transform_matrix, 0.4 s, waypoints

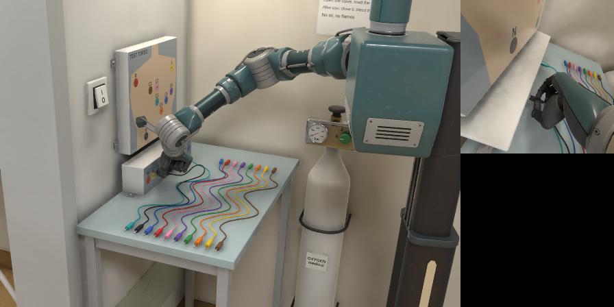R 574 -321 32, 31 -8 -95, -24 -97 0, 0, tips 16 36 106, 18 56 109, 6 45 63, -10 43 56, -22 42 51. Base. Camera 222 1074 656, 11 -93 -36, -99 -13 4
matrix: 0.919 -0.243 0.312 0.574 -0.228 -0.970 -0.082 -0.321 0.322 0.004 -0.947 0.032; gripper: 0.000; thumb: 0.016 0.036 0.106; index: 0.018 0.056 0.109; middle: 0.006 0.045 0.063; ring: -0.010 0.043 0.056; little: -0.022 0.042 0.051
base: 0.000 0.000 0.000

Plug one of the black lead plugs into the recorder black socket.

matrix: 0.916 -0.243 0.318 0.589 -0.228 -0.970 -0.082 -0.324 0.328 0.002 -0.945 0.035; thumb: 0.023 0.063 0.086; index: 0.026 0.029 0.086; little: -0.021 0.042 0.051
